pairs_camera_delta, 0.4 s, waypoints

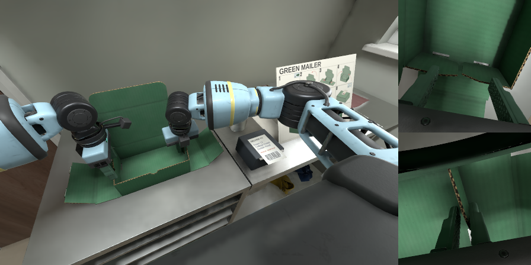R -66 60 589, -5 61 79, 92 -28 27, 14. L -271 103 482, 0 72 70, 39 64 -66, 72. Base. Head -22 45. Camera 1392, 0 -71 -71

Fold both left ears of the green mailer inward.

R: position x=+32 y=-66 z=-40 rotation rx=-0.6 ry=-3.3 rz=+3.4 | L: position x=-1 y=+7 z=+8 rotation rx=+0.2 ry=-0.2 rz=+0.0 | base forward=+0 left=+0 turn_left=+0.0
